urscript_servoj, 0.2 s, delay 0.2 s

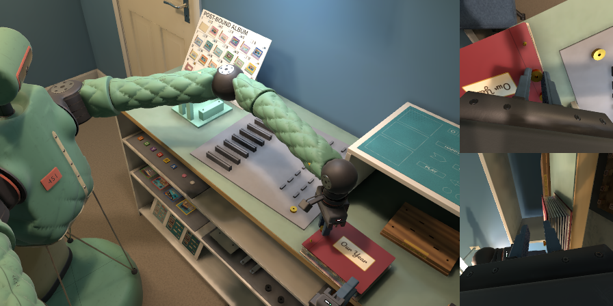R joints 102 41 -123 81 -117 -31 121, 1029 -173 880, 58 81 1, 9 -5 -99, 26. L joints 100 16 -98 66 -79 89 -110, 959 -2 879, 0 0 -100, -35 94 0, 19. Torso joints 461. Base. Camera 822 -704 1758, -14 73 -67, 98 20 1
servoj([1.7799, 0.7100, -2.1548, 1.4083, -2.0491, -0.5371, 2.1133]) # right
rq_move(195) # right
servoj([1.7490, 0.2771, -1.7142, 1.1544, -1.3874, 1.5472, -1.9251]) # left
rq_move(210) # left
set_torso([0.461])
set_base([0.000, 0.000, 0.0000])

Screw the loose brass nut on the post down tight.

servoj([1.7252, 0.2805, -1.6718, 1.1554, -1.4228, 1.5684, -2.6871]) # left
rq_move(185) # left
set_base([0.000, 0.000, 0.0002])
